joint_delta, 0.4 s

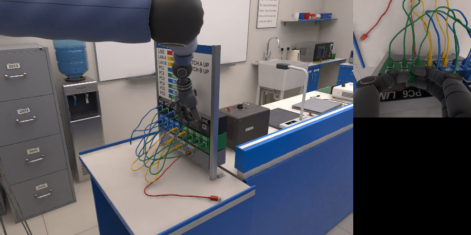R joints 86 44 -99 98 -63 -11 54, 854 -220 1046, 26 14 -96, 3 99 16, 6, tips 0 -16 160, 15 10 162, -15 14 161. Torso joints 908. Base. Camera 182 -1051 1464, 55 76 -34, 80 -59 -2

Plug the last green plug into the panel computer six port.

R499490502476502508486494t500521486i500482488m500482489 B500500500
